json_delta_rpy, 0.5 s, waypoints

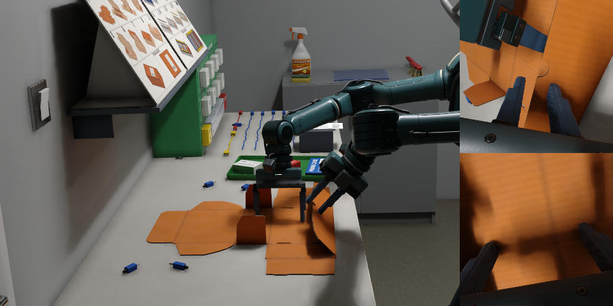R 558 -16 17, 0 25 -97, 100 2 0, 99. L 468 23 65, 67 0 -74, -74 0 -67, 28. Base. Camera 454 1658 667, 12 -95 -28, -99 -11 -6

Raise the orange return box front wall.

{"right": {"position": {"x": -3.5, "y": -0.4, "z": -11.8}, "rotation": {"roll": -0.3, "pitch": 0.1, "yaw": 0.1}, "grip": 0.91}, "left": {"position": {"x": -68.1, "y": 57.8, "z": 34.3}, "rotation": {"roll": -0.3, "pitch": 16.9, "yaw": -0.1}, "grip": 0.46}, "base": {"forward": -0.1, "left": 0.0, "turn_left": 0.0}}
